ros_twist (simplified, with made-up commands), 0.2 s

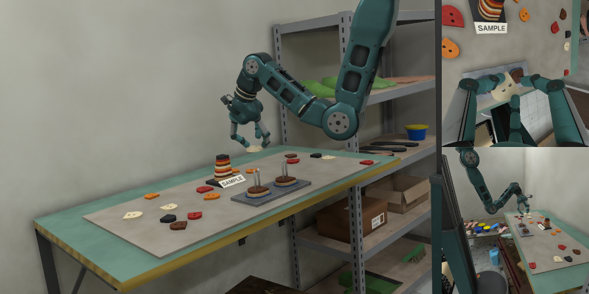R 473 50 174, 21 -46 -86, -61 -75 25, 38, tips 0 -30 153, 17 10 150, -28 16 153. Base. Camera -429 905 409, 77 -61 -20, -64 -76 -11

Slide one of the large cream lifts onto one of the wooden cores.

twist: {linear: {x: -0.077, y: 0.081, z: 0.057}, angular: {x: 0.01, y: -0.03, z: -1.17}}
gripper: {position: 0.023}
thumb: {thumb_x: 0.000, thumb_y: 0.000, thumb_z: 0.000}
index: {index_x: 0.000, index_y: 0.000, index_z: 0.000}
middle: {middle_x: 0.000, middle_y: 0.000, middle_z: 0.000}
cmd_vel: {linear: {x: 0.000, y: 0.000}, angular: {z: 0.00}}
